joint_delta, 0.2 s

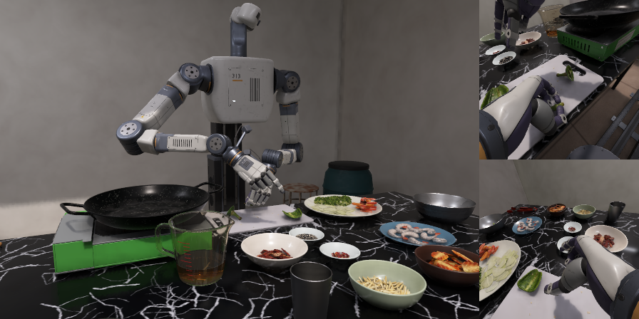R joints 25 46 -53 113 -142 37 -112, 484 -67 137, -5 67 -74, 100 7 -1, 58, tips 15 -3 124, 15 97 125, 6 44 74, -9 40 66, -21 39 59. L joints -10 13 -44 113 11 -52 31, 305 -79 26, -19 -44 -88, -92 39 0, 0, tips 18 -34 106, 19 -55 108, 7 -44 65, -10 -41 58, -21 -41 52. Torso joints 766. Base. Camera 1426 -584 393, -91 39 -15, 39 92 -1

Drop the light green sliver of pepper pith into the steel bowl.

R500500500500500500500501t500499500i500501500m500500500r500500500l500500500 L508503524561498438517499t500498499i501502499m500500501r500499501l500501502 B500500500
